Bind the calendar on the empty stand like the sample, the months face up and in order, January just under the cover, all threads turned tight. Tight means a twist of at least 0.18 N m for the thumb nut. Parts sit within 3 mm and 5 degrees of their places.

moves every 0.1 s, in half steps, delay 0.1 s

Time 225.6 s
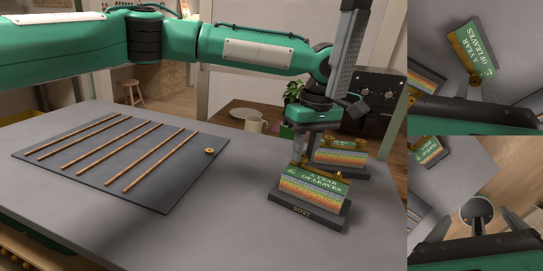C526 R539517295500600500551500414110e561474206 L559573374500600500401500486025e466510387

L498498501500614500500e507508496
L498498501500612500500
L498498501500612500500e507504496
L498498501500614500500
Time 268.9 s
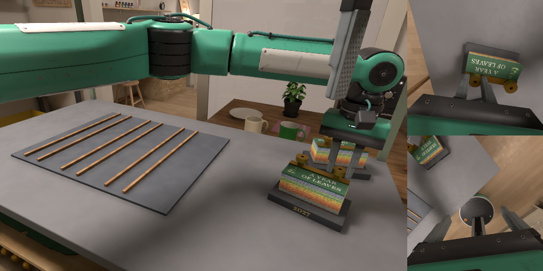C526 R539517295500600500551500414110e561474206 L575574362500600500423500564026e482514373

hold
hold
L498498501502502499516
hold
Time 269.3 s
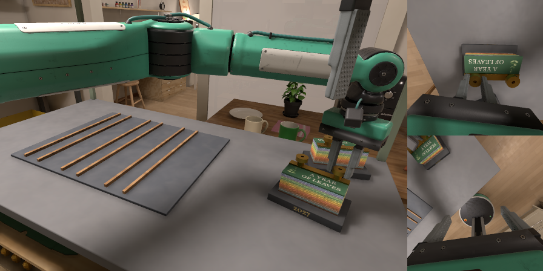C526 R539517295500600500551500414110e561474206 L575574362500600500432500574026e482514373

hold
hold
L497496499500500500519
L497488499
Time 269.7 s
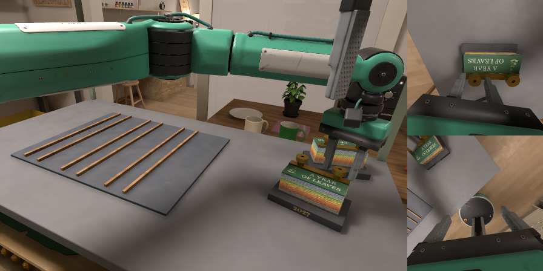C526 R539517295500600500551500414110e561474206 L575574362500600500433500574042e482514373

L497474499
L496450498
L497430499e506468491
L497422499e507462489
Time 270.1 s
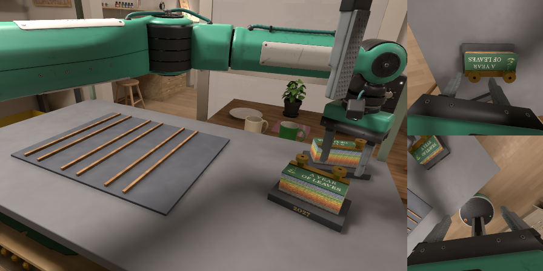C526 R539517295500600500551500414110e561474206 L575568362500600500433500574061e481511373

L498426497e508466486
L496444498e509476488
L497464499e504486491
L497484499
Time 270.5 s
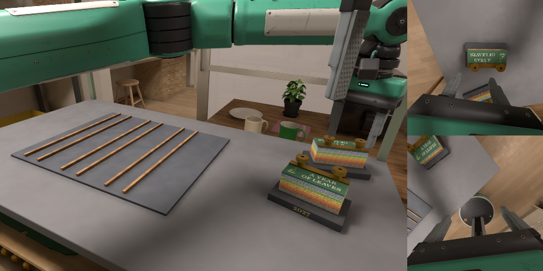C526 R539517295500600500551500414110e561474206 L575553362500600500433500574061e481503372

hold
hold
hold
hold
